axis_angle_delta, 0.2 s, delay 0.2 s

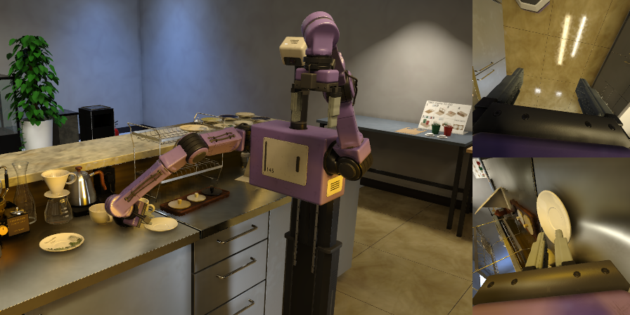R 412 -436 65, -81 -21 -55, 53 14 -84, 17. L 484 330 581, 0 0 -100, 0 100 0, 94. Base. Camera 1440 919 773, -73 -64 -26, -67 75 3

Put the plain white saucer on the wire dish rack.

right position: 1.0 0.8 -1.3; rotation: 0.18 -0.98 0.00 0.6
left position: 0.0 0.0 0.0
base: 0.0 0.0 0.0
